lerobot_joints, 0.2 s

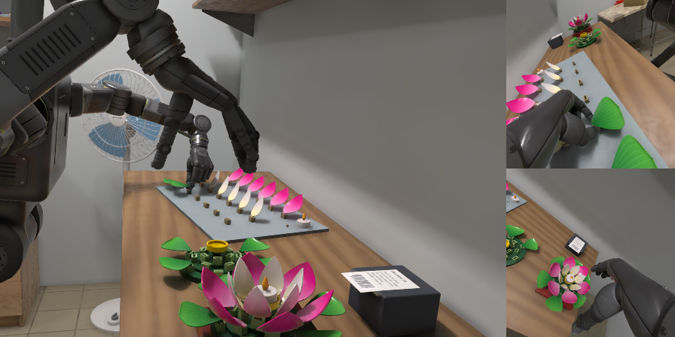R joints 130 99 -83 117 -87 94 -162, 329 -461 303, 0 0 -100, 100 0 0, 96, tips 15 -12 123, 21 106 124, 4 106 125, -13 107 122, -28 104 102. L joints 94 67 -109 65 138 -82 -85, 428 433 36, -25 -6 -97, -21 98 0, 1, tips 16 -35 124, 16 -57 125, 6 -45 63, -10 -42 57, -22 -41 52. Torso joints 244. Base. Camera 233 -1069 425, 26 94 -21, 97 -25 6
{"right_j1.pos": 129.5, "right_j2.pos": 99.5, "right_j3.pos": -82.8, "right_j4.pos": 117.2, "right_j5.pos": -87.4, "right_j6.pos": 94.4, "right_j7.pos": -162.2, "right_grip.pos": 100, "right_thumb_x.pos": 15.0, "right_thumb_y.pos": -12.0, "right_thumb_z.pos": 123.1, "right_index_x.pos": 21.1, "right_index_y.pos": 105.6, "right_index_z.pos": 124.2, "right_middle_x.pos": 4.0, "right_middle_y.pos": 106.3, "right_middle_z.pos": 125.3, "right_ring_x.pos": -12.5, "right_ring_y.pos": 106.7, "right_ring_z.pos": 121.6, "right_little_x.pos": -28.1, "right_little_y.pos": 104.4, "right_little_z.pos": 102.2, "left_j1.pos": 93.8, "left_j2.pos": 66.7, "left_j3.pos": -108.8, "left_j4.pos": 65.3, "left_j5.pos": 137.8, "left_j6.pos": -81.8, "left_j7.pos": -84.7, "left_grip.pos": 1, "left_thumb_x.pos": 15.6, "left_thumb_y.pos": -35.3, "left_thumb_z.pos": 124.0, "left_index_x.pos": 16.1, "left_index_y.pos": -57.5, "left_index_z.pos": 124.6, "left_middle_x.pos": 6.3, "left_middle_y.pos": -45.0, "left_middle_z.pos": 63.3, "left_ring_x.pos": -9.7, "left_ring_y.pos": -41.8, "left_ring_z.pos": 56.8, "left_little_x.pos": -21.8, "left_little_y.pos": -41.1, "left_little_z.pos": 52.0, "t1.pos": 244.0, "forward.pos": 0.0, "left.pos": 0.0, "turn_left.pos": 0.0}

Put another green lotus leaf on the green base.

{"right_j1.pos": 129.5, "right_j2.pos": 99.5, "right_j3.pos": -82.7, "right_j4.pos": 117.2, "right_j5.pos": -87.4, "right_j6.pos": 94.4, "right_j7.pos": -162.2, "right_grip.pos": 100, "right_thumb_x.pos": 14.9, "right_thumb_y.pos": -12.0, "right_thumb_z.pos": 123.1, "right_index_x.pos": 21.1, "right_index_y.pos": 105.6, "right_index_z.pos": 124.3, "right_middle_x.pos": 3.9, "right_middle_y.pos": 106.3, "right_middle_z.pos": 125.3, "right_ring_x.pos": -12.6, "right_ring_y.pos": 106.7, "right_ring_z.pos": 121.6, "right_little_x.pos": -28.2, "right_little_y.pos": 104.3, "right_little_z.pos": 102.2, "left_j1.pos": 94.1, "left_j2.pos": 66.7, "left_j3.pos": -108.7, "left_j4.pos": 65.4, "left_j5.pos": 137.6, "left_j6.pos": -82.0, "left_j7.pos": -84.5, "left_grip.pos": 0, "left_thumb_x.pos": 15.6, "left_thumb_y.pos": -46.4, "left_thumb_z.pos": 120.9, "left_index_x.pos": 17.4, "left_index_y.pos": -49.3, "left_index_z.pos": 121.6, "left_middle_x.pos": 6.2, "left_middle_y.pos": -45.1, "left_middle_z.pos": 62.8, "left_ring_x.pos": -9.8, "left_ring_y.pos": -43.0, "left_ring_z.pos": 56.1, "left_little_x.pos": -21.4, "left_little_y.pos": -41.0, "left_little_z.pos": 52.2, "t1.pos": 243.9, "forward.pos": 0.0, "left.pos": 0.0, "turn_left.pos": 0.0}
